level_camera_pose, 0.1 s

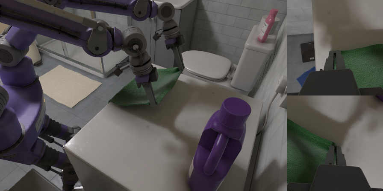R 38 496 504, 27 96 -6, -18 -1 -98, 4. L 171 496 725, 36 89 -29, -53 -7 -85, 4. Camera 1433, 1 68 73, 100 -1 0
R509624376527596494482499402004 L543624431536589471447493415004

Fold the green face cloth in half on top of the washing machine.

R510614376539591487482494402000 L543614431546581464446494416000
